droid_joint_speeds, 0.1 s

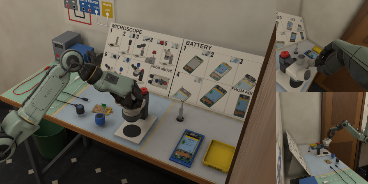R joints 11 -1 130 -32 -87 49, 527 -188 226, 31 -10 -95, 37 -90 22, 28, tips 19 33 148, 31 79 150, 9 80 150, -14 52 67. Torso joints 779. Base. Camera -84 -715 863, 63 50 -59, 63 -77 1

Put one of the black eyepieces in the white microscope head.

[-0.02, 0.01, -0.08, -0.01, 0.05, 0.05, 0.88, 0.000, 0.000, 0.000, 0.000, 0.000, 0.000, 0.000, 0.000, 0.000, 0.000, 0.000, 0.000, 0.000, 0.000, 0.000, 0.00]
